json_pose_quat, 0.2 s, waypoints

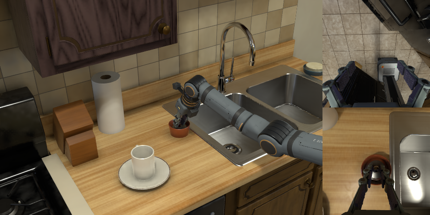R 652 -626 224, 33 -34 -88, -71 -71 0, 19. L 641 216 170, 0 0 -100, 0 -100 0, 106. Camera 394 601 1024, 23 -83 -50, -97 -24 -4
{"right": {"position": [0.652, -0.626, 0.224], "rotation": [0.094, 0.896, -0.372, 0.225], "gripper": 0.019}, "left": {"position": [0.641, 0.216, 0.170], "rotation": [0.001, -1.000, 0.000, 0.001], "gripper": 0.106}}

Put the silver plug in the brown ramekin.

{"right": {"position": [0.653, -0.626, 0.223], "rotation": [0.094, 0.896, -0.371, 0.224], "gripper": 0.033}}
